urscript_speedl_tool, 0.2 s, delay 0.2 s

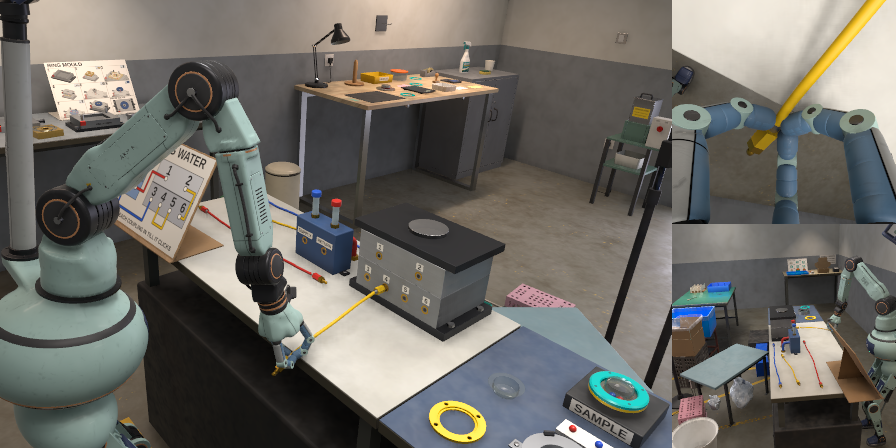R -41 767 996, 29 95 10, 70 -14 -70, 5, tips 0 -16 133, 4 3 132, -6 7 131. Base. Camera 1612, 3 40 91, 100 -7 0

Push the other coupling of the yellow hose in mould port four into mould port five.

speedl(in_tool([0.013, 0.006, -0.043, 0.00, 0.00, 0.00]), a=5)
rq_move(245)
set_thumb([0.000, 0.000, 0.000])
set_index([-0.005, -0.004, -0.004])
set_middle([0.005, 0.000, -0.004])
set_base([0.000, 0.000, 0.00])
